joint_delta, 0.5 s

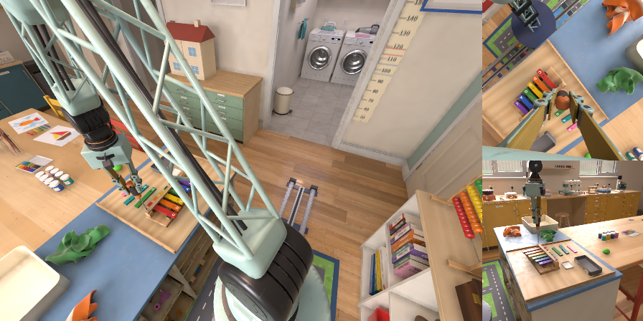R joints 10 33 123 0 24 37, 642 -109 1014, 0 0 -100, 73 68 0, 31. Torso joints 214. Camera 17 136 1648, 32 -65 -69, -90 -44 0

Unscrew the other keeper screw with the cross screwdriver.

R502500500505496949469
